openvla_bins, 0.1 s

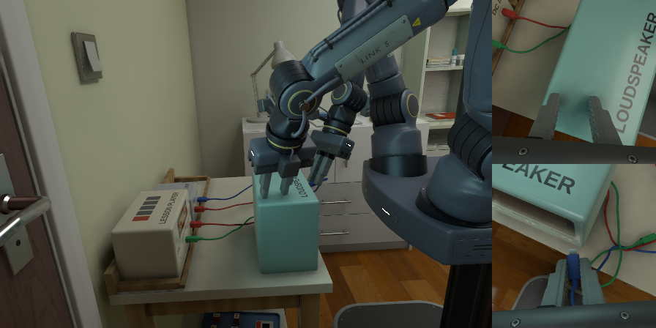R 178 39 820, -37 93 5, -51 -25 82, 13. L 56 51 637, -8 73 68, 96 -14 26, 32. Base. Camera 1176, -5 -95 -31

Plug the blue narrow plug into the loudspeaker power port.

133 138 117 129 134 130 0 128 128 128 128 128 128 74 128 128 128
